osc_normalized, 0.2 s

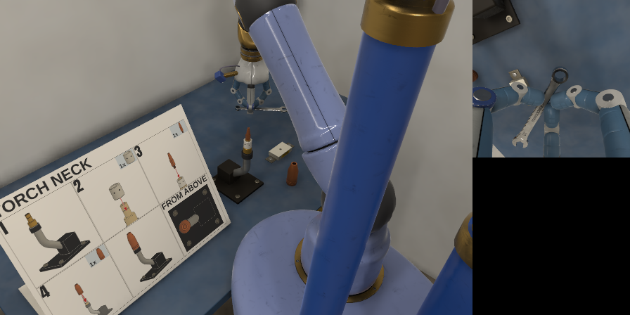R 567 -93 976, -3 0 -100, 86 -50 -2, 6, tips 0 -17 133, 7 4 132, -6 5 133. Base. Camera -265 391 1619, 67 -36 -65, -46 -89 2

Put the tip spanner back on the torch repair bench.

[0.035, -0.080, -0.050, 0.011, 0.002, 0.366, 1.00, 0.000, 0.000, 0.000, 0.000, 0.000, 0.000, 0.000, 0.000, 0.000, 0.000, 0.000, 0.000]
